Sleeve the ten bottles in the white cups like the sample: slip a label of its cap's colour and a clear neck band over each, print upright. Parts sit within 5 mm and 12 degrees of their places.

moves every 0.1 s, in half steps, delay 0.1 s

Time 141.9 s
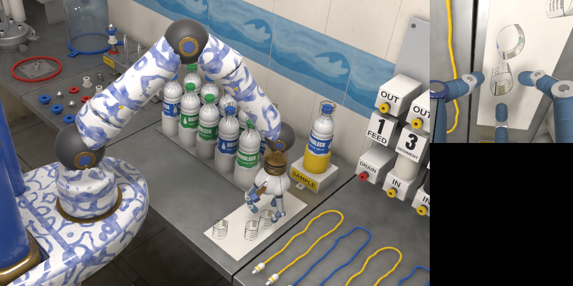C539 R547741478500600500459500591051t500466647i529517647m471517647e491621484

R501524502500496500500t500506500i496498500m504497500
R503528501i496498500m504497500
R503522501t500506500i496497500m505497500
R501514502t500506500i496497500m505497500
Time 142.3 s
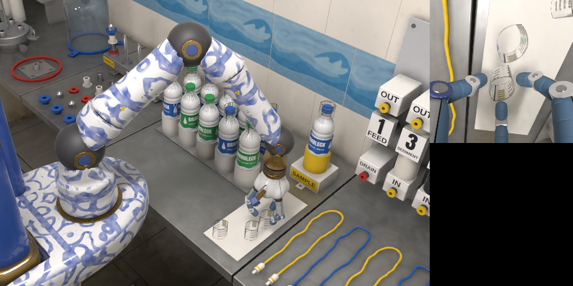C539 R547746478500600500457500590042t500472647i525515647m475514647e494624484

Rt500506500i496497500m505497500
Rt500506500i495498500m505497500
R501498502t500502499i497499499m503498499
R501478502t500502498i497498498m503498498
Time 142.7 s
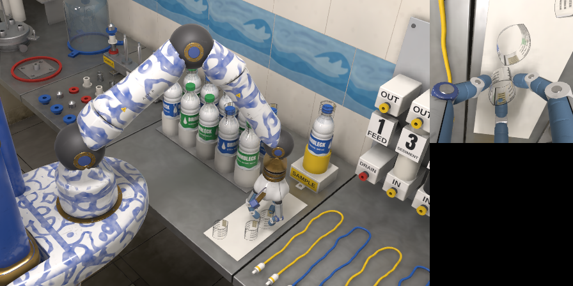C539 R547746478500600500457500590034t500477648i523513647m478513648e494624484

R498452505
R489428517e455456508
R480416531m503499499
R472412545
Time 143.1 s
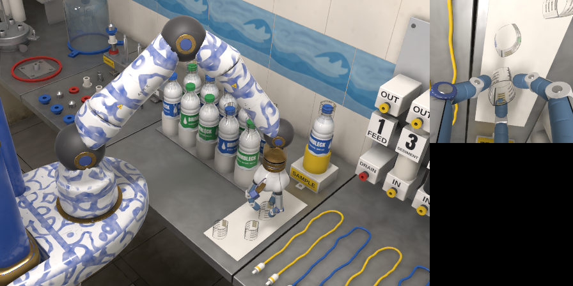C539 R545734480500600500457500590034t500476646i523513646m478512647e485615485

R468414551
R464420555
R462424561
R461426564
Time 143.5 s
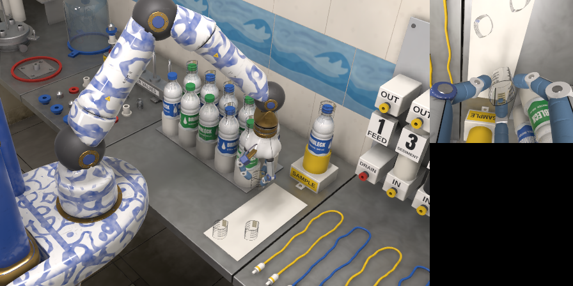C539 R537715492501600500457500590034t500476646i523513646m478513647e470606486

R462428565
R461430568
R461432571
R459436572
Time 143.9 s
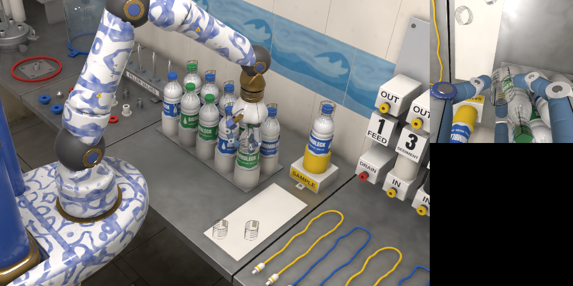C539 R528699506501600500457500590034t500476646i523513646m478513647e458600484

R459438576498500501500
R462442581
R464448585
R464460587
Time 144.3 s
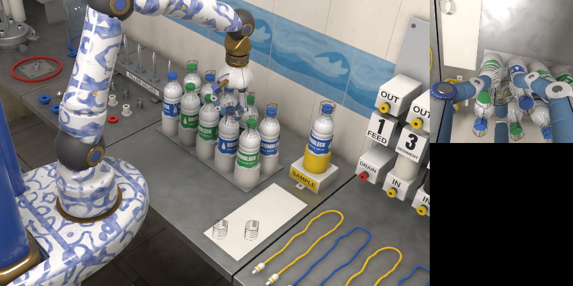C539 R519685523501600499458501591034t500476646i523513646m478513647e453599485

R463470592
R463488597e491510534
R464508594e493514542
R469528582
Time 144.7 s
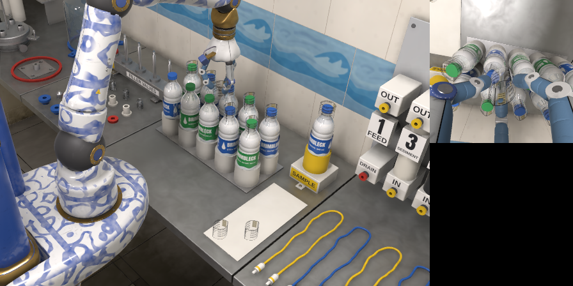C539 R511680543500600499457501590034t500476646i523513646m478513647e451601493

R475540563
R484540542
R493532524
R498518510
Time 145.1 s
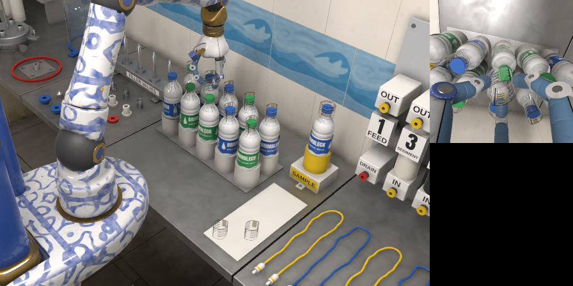C539 R505687555500600499457501590034t500476646i523513646m478513647e452604500

hold
hold
hold
R503508501
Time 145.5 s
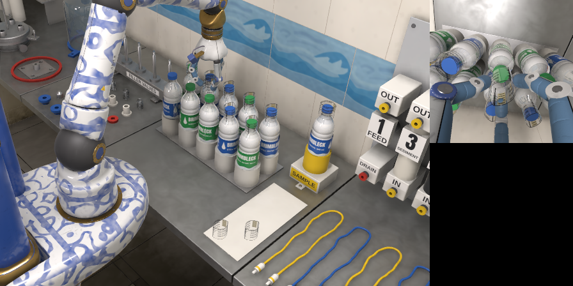C539 R505689555500600500457500590034t500476646i523513646m478513647e452605500

R505516502t500502500i497499499m503497499
R505522502
R503526501
R500530500
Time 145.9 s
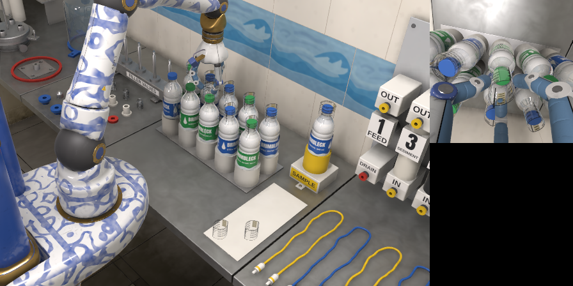C539 R506693555500600500457500590034t500476647i522513646m478512647e453605501

R501532502
R501528502
R501522502
R503512501
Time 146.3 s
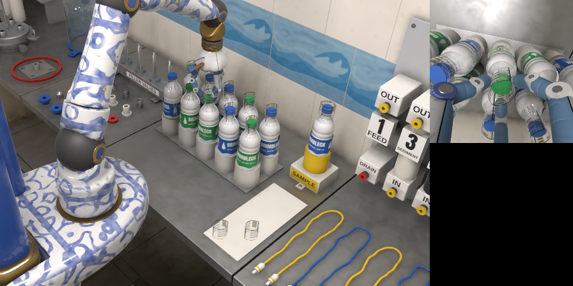C539 R505698555500600500457500590034t500476647i522513646m478512647e454606502

hold
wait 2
R501500502t500501500i499499500m502499500
R501498502t500499500i500499500m501500500
R501492502i501501500m499500500
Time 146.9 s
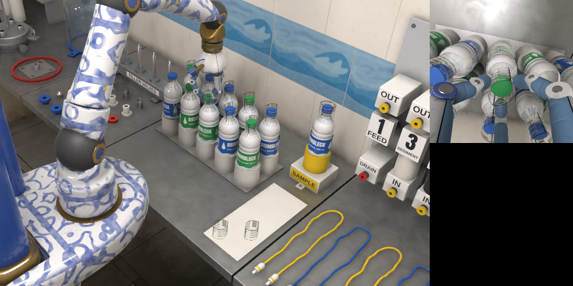C539 R506698555500600500457500590034t500476647i523513646m478512647e454606502

R503484501t500498500i501501500m498501500
R504470498t500498500i502502500m498501500
R504454491t500497500i503502500m497502500
R505448468t500492500i507504500m494504500
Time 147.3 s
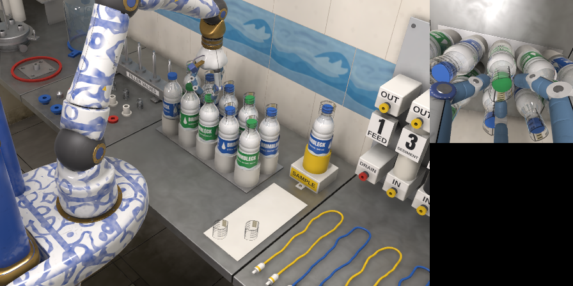C539 R506693555500600500457500590039t500473647i524514647m476513647e453605500

R509452441i505503500
R513470418i503501500
R514490407
R515514404
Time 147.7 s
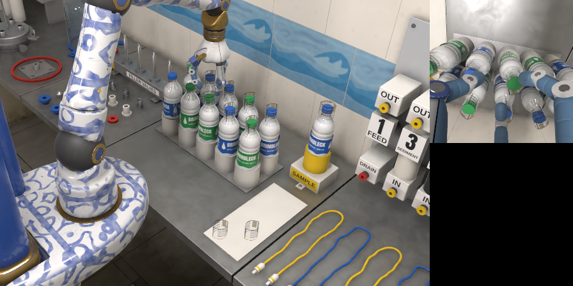C539 R507684540500600500457500590052t500466647i530517647m471517647e449599487

R513534409
R513548414498502501500
R511556415
R510562416
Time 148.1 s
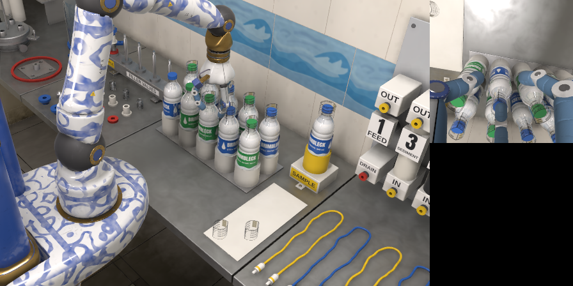C539 R510692520500600500458500591052t500466647i530517647m470517647e448597480

R511564417
R512564419
R510564420
R509562418500502500500
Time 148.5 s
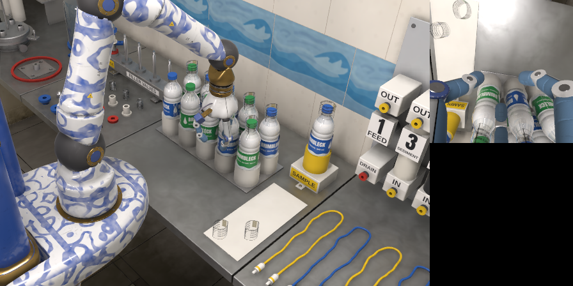C539 R512706501500600500458500591052t500466647i530517647m470517647e452597478

R511560417
R512560417
R512562419
R509568423e548518504
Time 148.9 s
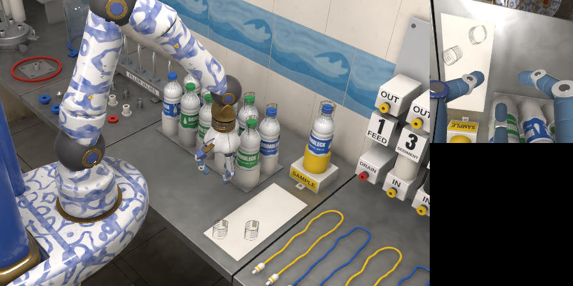C539 R514719483499600501459499591052t500466647i530517647m470517647e460599478

R507572433
R508572451
R505568468
R502554483
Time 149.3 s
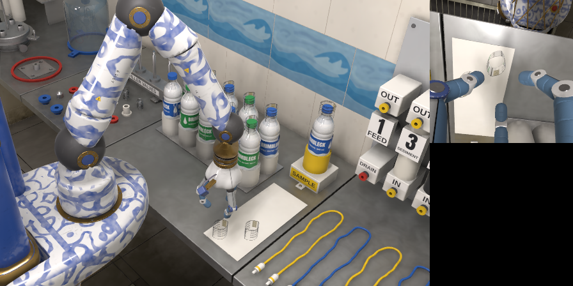C539 R515735469499600500459500591052t500466647i530517647m470517647e474606478

R502536495
R500520500
R501508502500502500500
hold
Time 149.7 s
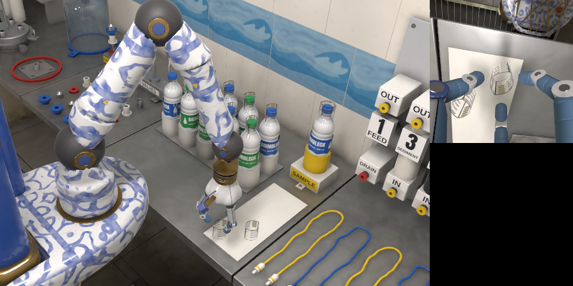C539 R515742468500600500459500591052t500466647i530517647m470517647e478608478

hold
R502512504500498500500t500506499i495498500m505497499
R502524504500496500500
R501528502500496500500t500506500i496498500m505497500
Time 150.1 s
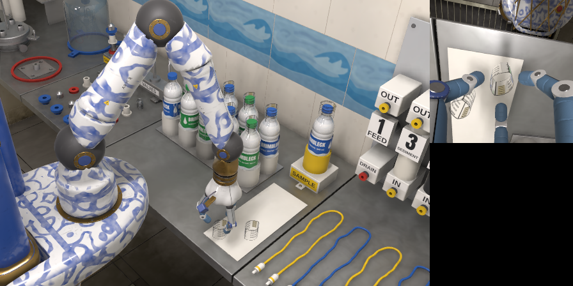C539 R515743468500600500459500591047t500469647i528516647m472516647e480610478

R501522502t500505500i496497500m504498500
R501514502t500505500i496497500m504498500
Rt500505500i496498500m505498500
Rt500505500i495498500m504498500
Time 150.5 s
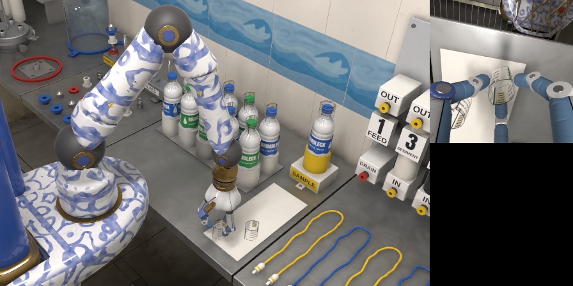C539 R515747468500600500457500590035t500475647i523513647m477513647e482611477

R501496502t500502499i497498499m502498499
R501478502i497498498m503498498
R500456504
R495434521
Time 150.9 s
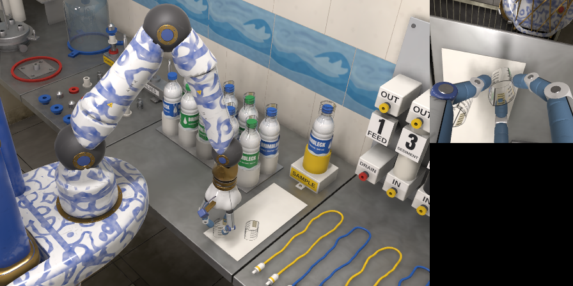C539 R515743468500600500457500590034t500476647i522513647m478512647e478608478

R490420537m502499499
R483422554
R479430568
R476438578498500501500
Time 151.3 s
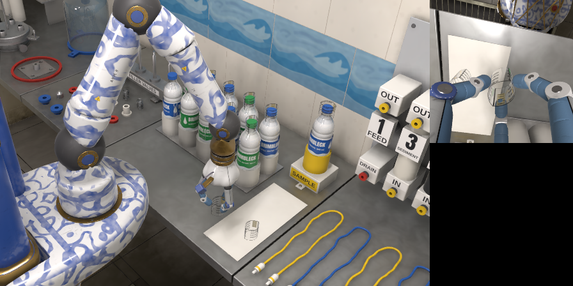C539 R512727477500600500457500591034t500476646i522513646m478513646e461600479

R475444581
R472448585
R472452587
R471454586
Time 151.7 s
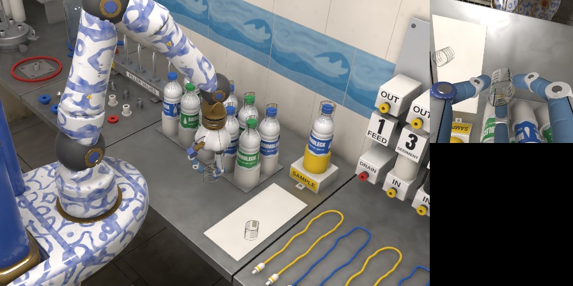C539 R506714495500600499458501591034t500476646i522513646m478513646e449596477

R470450584
R469446578
R467444579
R473448582
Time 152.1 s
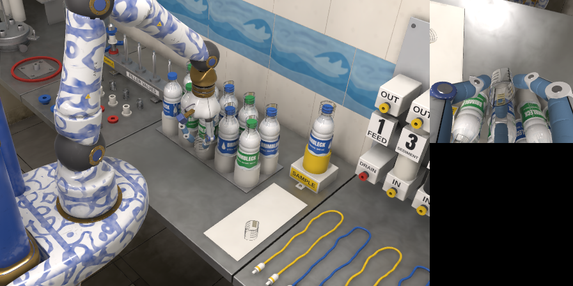C539 R499702513500600500458500591034t500476646i522513646m478513646e443595475

R479456588
R484466594
R487476600
R491484602e503514553
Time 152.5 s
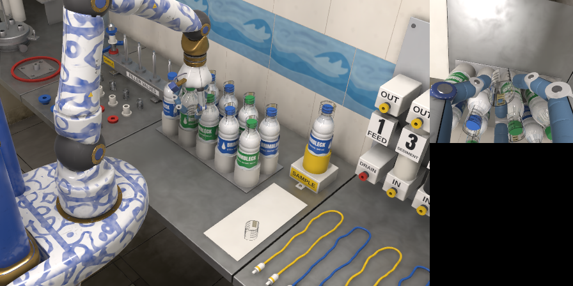C539 R494692532500600500458500591034t500476646i522513646m478513646e444596482

R492486604
R491490602
R495492598
R496496590
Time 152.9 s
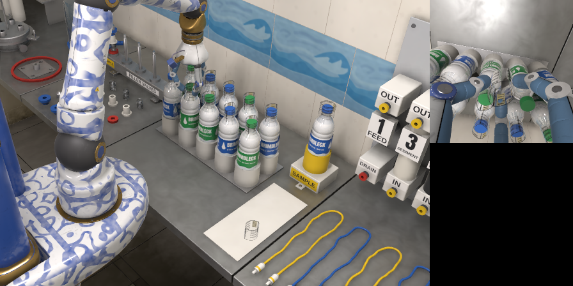C539 R491689555500600499458500591034t500476646i522513646m478513646e446602496

R496500579
R499502557
R500504538
R501504520
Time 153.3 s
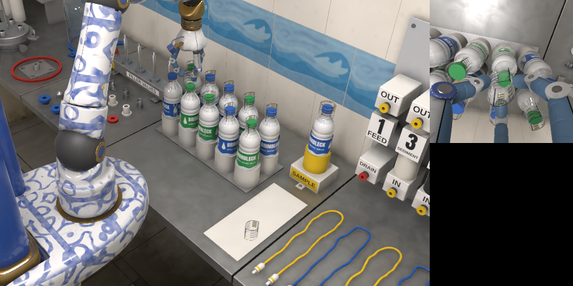C539 R490688570500600500458500591034t500476646i522513646m478513646e448607505

hold
Ri498498500
hold
R501504502
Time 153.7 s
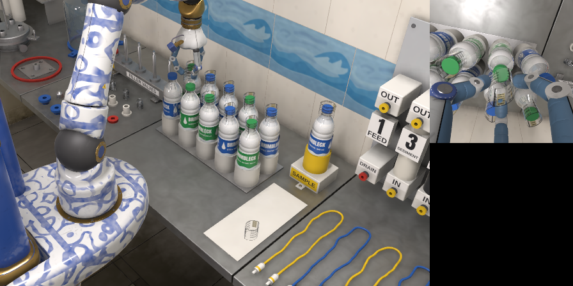C539 R490689571500600500458500591034t500476646i522513647m478513646e448607506

R503510501
R504514498
R504522498
R503526501
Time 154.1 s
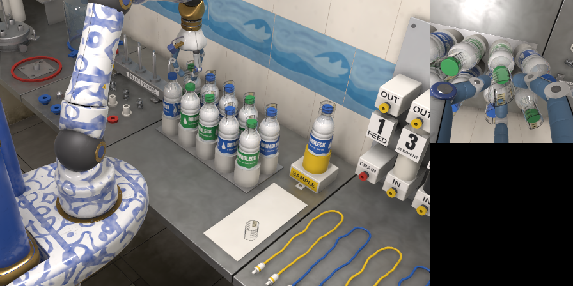C539 R490691571500600500458500591034t500476646i523512647m478513646e449607506

R501530502
R501532502
R503530501
R503522501
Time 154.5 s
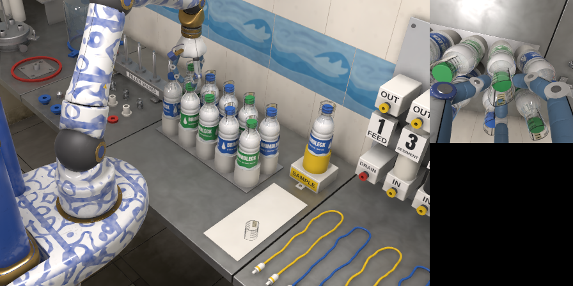C539 R490697571500600500457500591034t500476646i523512647m478513646e449608508

R501512502
hold
hold
R503502501
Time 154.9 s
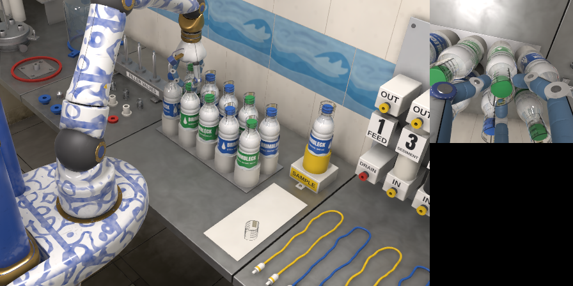C539 R490699571500600500457500591034t500476646i523512647m478513646e449609508

Ri498499499m501498499
R503500501t500501500i499500500m500499500
R503498501t500499500i501500500m499500500
R503492501t500498500i501500500m499501500
R503486501t500498500i502501500m498501500
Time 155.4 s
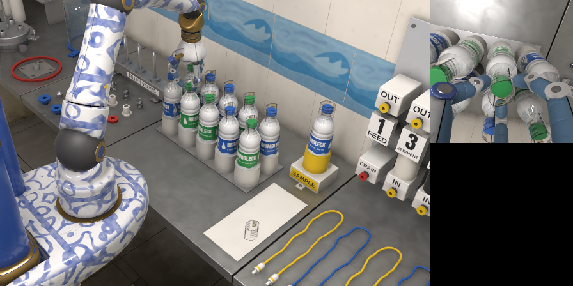C539 R490698571500600500457500591036t500475647i523513647m477513646e449608508

R504474500t500497500i502501500m498502500
R506466494t500494500i505503500m495503500
R518472475t500493500i505503500m495503500
R531484452500498500500
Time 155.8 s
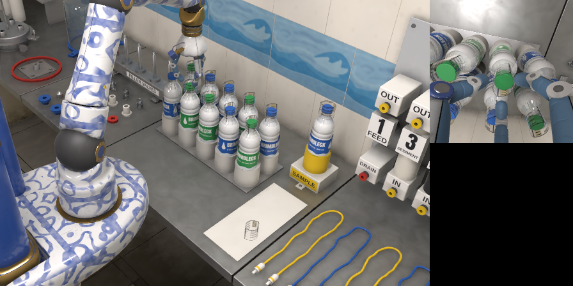C539 R491692569500600500457500590045t500470647i527515647m473515646e449606504

R542492430500496500500
R549496417498496501500
R551498412498496501500
R552502411500496500500
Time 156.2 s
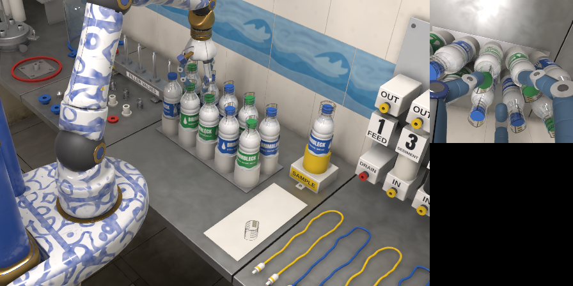C539 R500690553500600500455500589051t500466647i529516647m471517646e451602495

R552504409500494500500
R550506410497494499500
R548508411497496499500
R546514412498496501500
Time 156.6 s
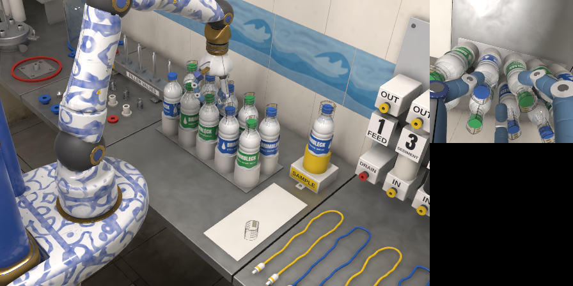C539 R511691533500600500452500588051t500466647i529516647m471517646e452599487

R539528411500494500500e502494478
R533542412
R526550416497496499500
R527556418498494501500
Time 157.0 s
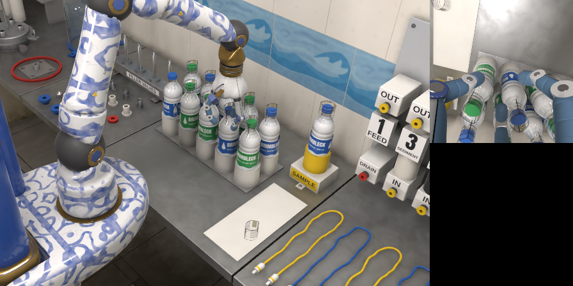C539 R519697513500600501449499586051t500466647i529516647m471517646e454599483

R529558419500494500500
R532556420499496498500
R532554420499496498500
R533554421500496500500
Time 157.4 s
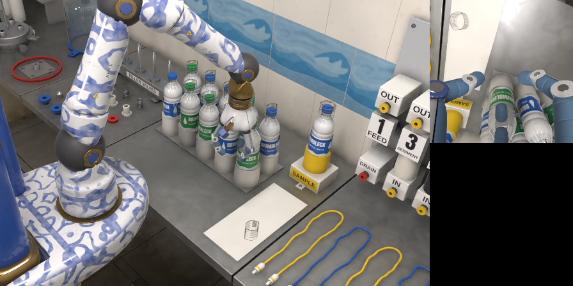C539 R525710495500600500445500584051t500466647i529516647m471517646e462601482

R534558423500496500500
R533562426499494498500
R531570431
R529574439500496500500
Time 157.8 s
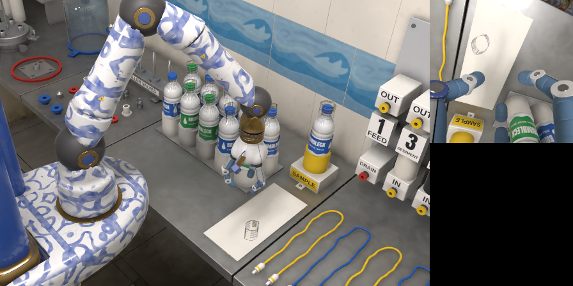C539 R532723477500600500442500581051t500466647i529516647m471517646e475607480

R522572452
R515568469
R508554485e532526501
R504538495e520518503
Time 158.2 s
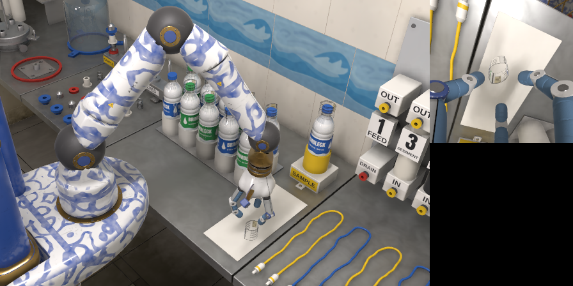C539 R536738468499600501441499580051t500466647i529516647m471517646e486615478

R503520501
hold
hold
hold
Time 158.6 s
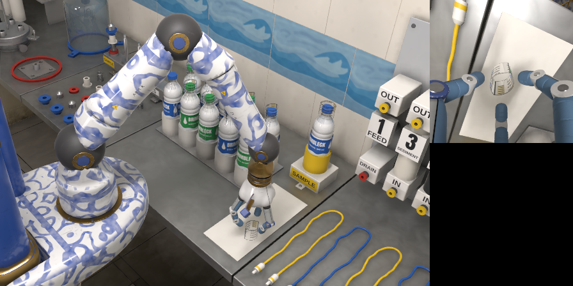C539 R536741468500600500441500581051t500466647i529516647m471517646e487616478

R501512502500504500500t500505500i494497499m504498500
R500524500500508500500
R503526501t500505500m504498500
R503522501t500505500i496498500m504498500
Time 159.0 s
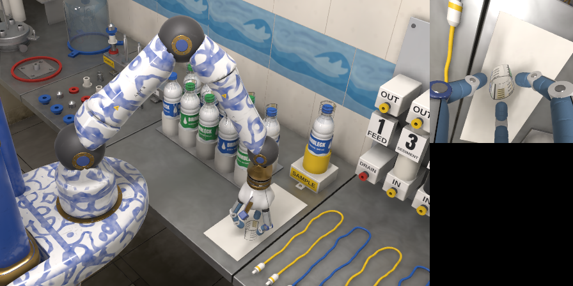C539 R536745467500600500444500583042t500471647i524514646m474515646e490618478

R501514502t500505500i496498500m504498500
R501506502t500505500i496498500m504498500
Rt500505500i496498500m504498500
R501498502t500502499i498499499m502498499
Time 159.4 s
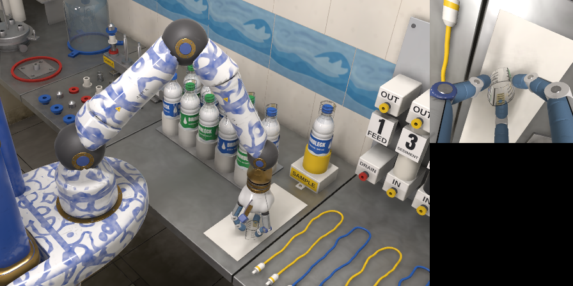C539 R536747467500600500444500583034t500476647i522512647m477514647e491619478

R501478502i497498499m502498499
R499454507
R490432524
R481420542498500501500i498499499
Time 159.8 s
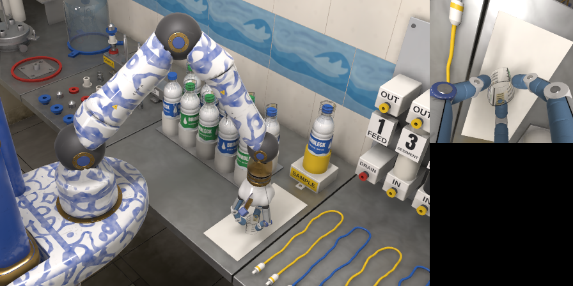C539 R535737470500600501444500583034t500476647i521512647m477513647e484613479

R472424558
R467432570
R463440576
R462446581
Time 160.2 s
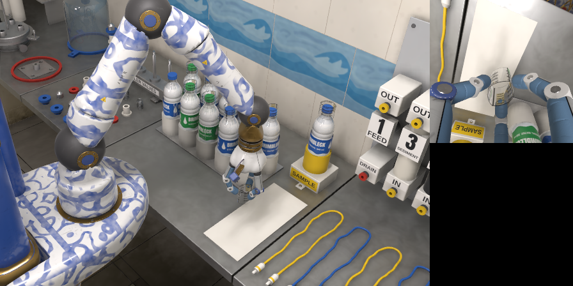C539 R528721484500600500444500583034t500476646i521512646m477513647e469604482

R462452586
R462456586
R460456587e449484507
R460456587500500500500
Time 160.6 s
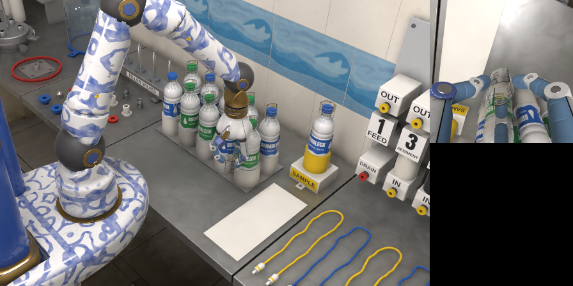C539 R519710503500600500444500583034t500476646i521512646m477513647e457600484

R461454589
R463454588
R466450586
R468446585
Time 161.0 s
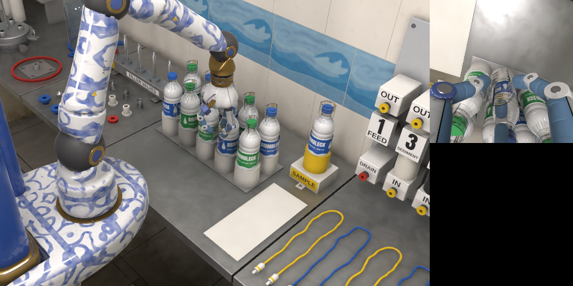C539 R510699522501600500444500583034t500476646i521512646m477513647e450598485

R471444581
R472444583
R467452588i498498499m503500499
R463462588
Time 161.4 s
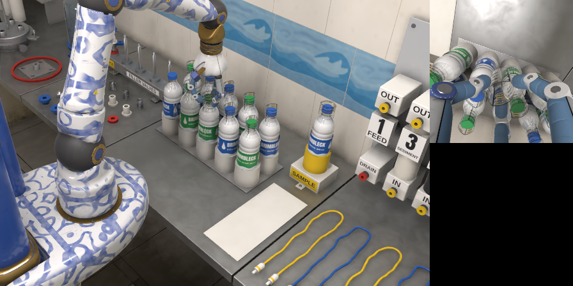C539 R503687540500600500444500583034t500476646i521512646m477513647e448599488

R456478591
R451492592
R449502592
R447508592500500500500
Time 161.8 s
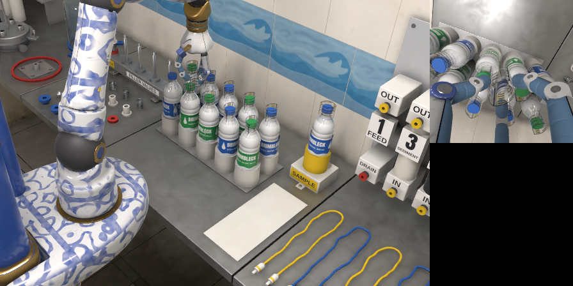C539 R492683560500600500444500583034t500476646i522512646m478514646e447602497

R446514590
R446516590m502498499e484526551
R452518580
R460518569
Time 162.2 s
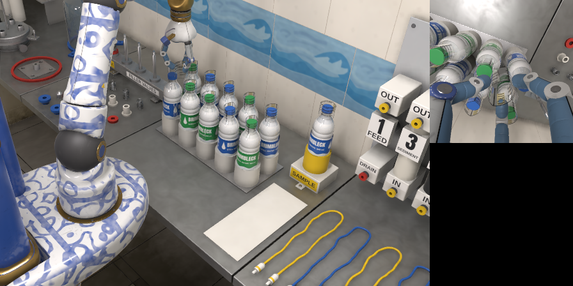C539 R480686579500600499444501583034t500476646i522512646m478513646e445608509

R472516549
R481514533
R491508518
R499504507
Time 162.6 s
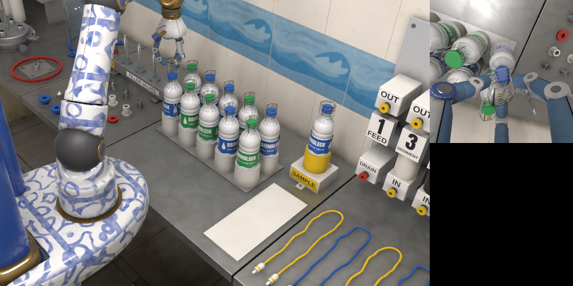C539 R475689586500600500444501583034t500476646i522512646m478513646e444612514

hold
hold
R503508501
R503514501
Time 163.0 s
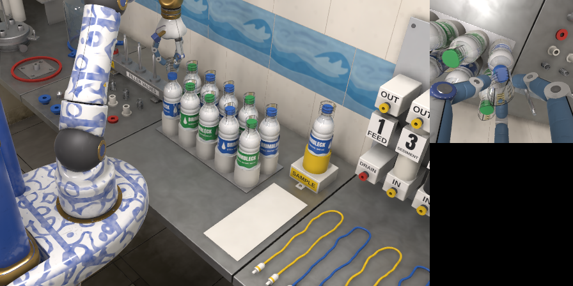C539 R475689586500600500444500583034t500476646i522512646m478513646e444612514

R501522502
R501528502
R501530502
R503530501
